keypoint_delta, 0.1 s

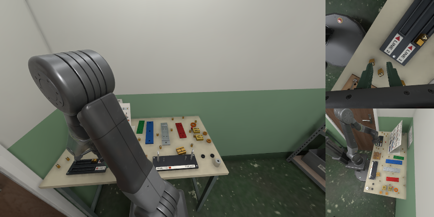R -312 609 361, -1 100 0, -70 -1 72, 28. Base. Camera 678, 0 56 83, 100 0 0

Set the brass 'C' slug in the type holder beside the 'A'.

R519505493504500504497501496 B500500500
